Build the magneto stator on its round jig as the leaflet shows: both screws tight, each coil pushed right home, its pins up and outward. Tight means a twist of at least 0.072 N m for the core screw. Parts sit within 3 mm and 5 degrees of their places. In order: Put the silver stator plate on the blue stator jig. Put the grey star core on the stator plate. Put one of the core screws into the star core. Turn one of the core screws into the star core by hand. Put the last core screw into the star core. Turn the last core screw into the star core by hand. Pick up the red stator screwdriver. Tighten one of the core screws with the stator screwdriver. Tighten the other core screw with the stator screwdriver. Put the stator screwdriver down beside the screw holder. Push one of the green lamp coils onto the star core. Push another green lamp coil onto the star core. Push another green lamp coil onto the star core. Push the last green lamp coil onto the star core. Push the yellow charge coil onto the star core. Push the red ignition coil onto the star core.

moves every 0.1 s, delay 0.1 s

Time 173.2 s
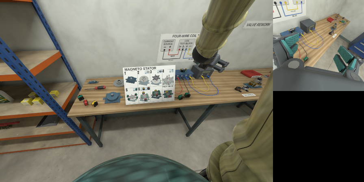C542 R608563377569548554561503421112e520456268

hold
R500499500
R500496500e500496500
R499491500e501491500
R499486499e501486500
R500483499e501482501
R500480500e500480501
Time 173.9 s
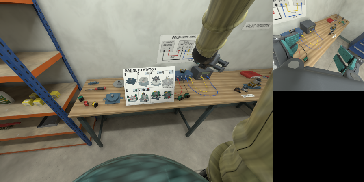C542 R607562377569548554561503421112e519456268

R500476500e496480499
R500474500e493481497
R499476499e496481498
R499479500e500480500
R500481500e501479501
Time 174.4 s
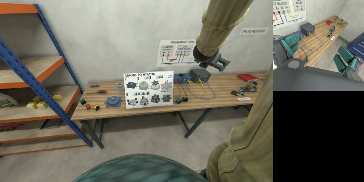C542 R608561377569548554561503421112e518455268

R500480500e500479501
R500479500e500479500
R499479500e501480500
R500479500e499480500
R500480500e500480500
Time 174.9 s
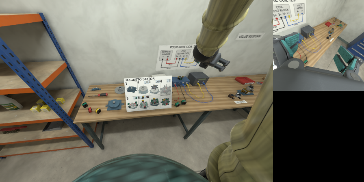C542 R608561377569548554561503421112e518456268

R499481500e501480500
R499481499e501480500
R500479499e499480500
R500479500e500479500
R500479500e500479500
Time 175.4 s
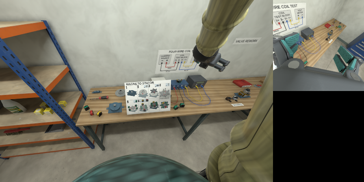C542 R608561377569548554561503421112e517456268

R500480500e501479500
R500479500e500480500
R499479500e499480500
R499479500e500480500
R499480500e501479500
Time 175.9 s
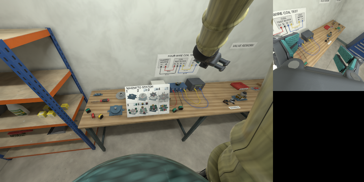C542 R608561377569548554561503421112e517456268

R500480500e501479501
R500479499e500479500
R500479499e501479500
R500478500e500479500
R500479500e501479501
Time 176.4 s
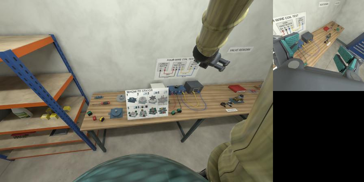C542 R608561377569548554561503421112e518456268

R499481500e502479501
R499485500e506479502
R500488500e506482503
R500492500e503489502
R500496500
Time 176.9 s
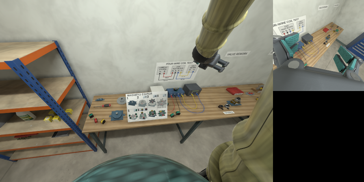C542 R608563377569548554561503421112e519456269

hold
hold
hold
hold
hold
B500500504
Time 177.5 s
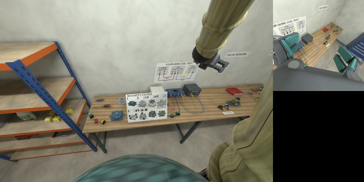C542 R608563377569548554561503421112e520456268

B500500511
B500500520
R498500500 B500500530
B500500538
R498499501 B500500545
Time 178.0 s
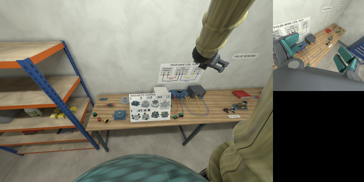C542 R607563377569548554561503421112e520456268

B501500552
B501500559
R498500500 B500500565
R498500500 B500500570
B501500574
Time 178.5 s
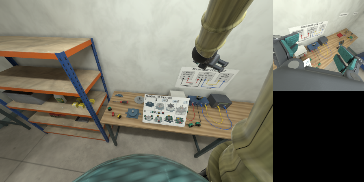C542 R607563377569548554561502421112e519456268

B501500578
B500500580
B500500581
B501500582
B501500581
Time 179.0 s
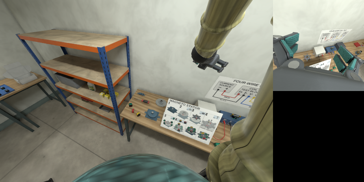C542 R607563377569548554561502421112e518456269

B500500580
B500500577
B501500573
B501500569
B500500564
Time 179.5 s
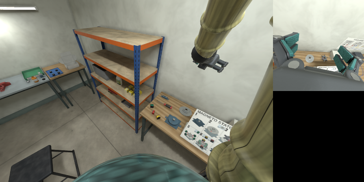C542 R607563377569548554561502421112e518456269

B500500558
B500500551
B500500543
R501499499 B500500536
B501500527
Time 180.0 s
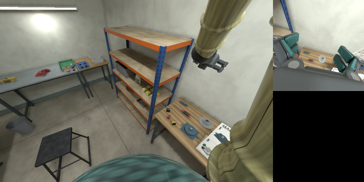C542 R607563377569548554561502421112e519456269

R501500499 B501500518
B500500510
R501500499 B502500499
B510500484
R501500500 B522499468
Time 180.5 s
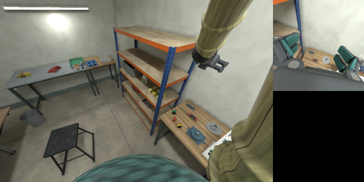C542 R607563377569548554561502421112e519456269

R501502503 B532499453
R502503504 B539498442
B544497434
B546497432
R501499498 B545497435
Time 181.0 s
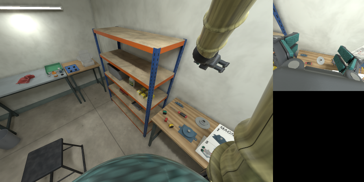C542 R608563376569548554561502421112e521455268

B540498442
R499499500 B533498452
B524499466
R499498497 B513500483
B504500492
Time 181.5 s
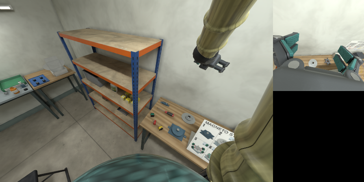C543 R608563376569548554561502421112e520455267

R497498498 B500500487
B499500475
R501500499 B499500463
R503501499 B500500452
B500500443
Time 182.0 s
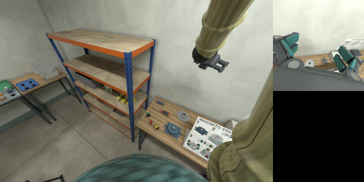C542 R608563377569548554561502421112e520456268

R501499499 B500500435
B500500430
B500500426
R500500499 B500500424
R500500499 B500500423
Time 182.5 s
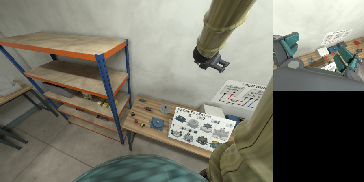C542 R608563376569548554561503421112e520455268

B500500425
B499500430
B499499436
B500499444
B500499453
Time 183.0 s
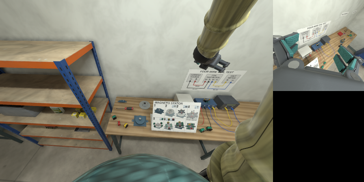C542 R608563376569548554561503421112e520455268

R498500501 B500500463
R498500501 B500500475
B500500487
R497499501
hold
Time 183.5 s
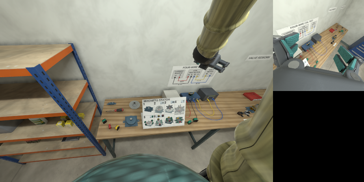C542 R608563377569548554561503421112e520455268

hold
hold
hold
R495505502502502504500
R488513505504504508500
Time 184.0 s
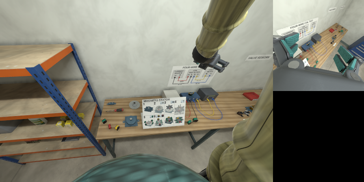C542 R608563377569548554561503421112e519456268

R479523509507508515500
R472532513510513521496
R468537515511516525500e508503522
R466540516511517526500e518502523
R466541515510518526500e523502525
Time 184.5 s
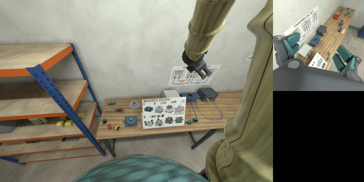C542 R596576382562561550539531413108e521457276

R466541515510519525497e525504527
R466540515509520524500e526505529
R465540516507521524500e525507531
R465540515506522524500e524510533
R465540515506522523497e522512534
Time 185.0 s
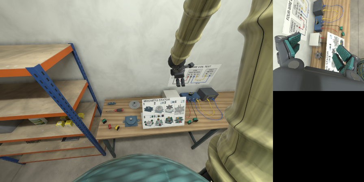C542 R577599390547578541485553416105e531460292

R466539515505523523500e522514535
R465540515504524523500e522517537
R465540516503525521500
R466540516501526520496
R465540515500526520500
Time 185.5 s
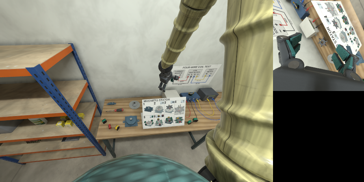C542 R557621399528591531431541441102e540469312

R466539515499526520500
R466539515498527519500
R465539515497527518497
R464540515495528517500
R465540515494528516500
